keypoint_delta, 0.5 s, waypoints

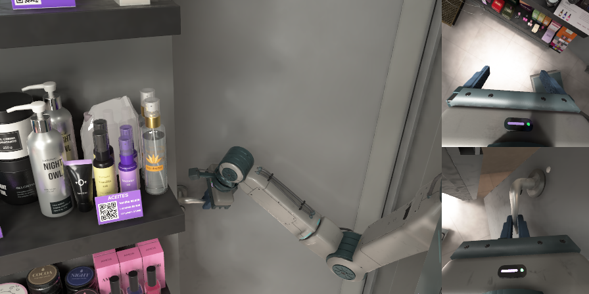R -24 715 982, -35 84 41, -19 -49 85, 11. L -128 470 161, -36 91 21, 65 8 75, 110. Camera 1688, 1 48 88, 100 -2 0

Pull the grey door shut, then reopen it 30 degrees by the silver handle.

R556500409485495493483505472 L501500499500500500500500500
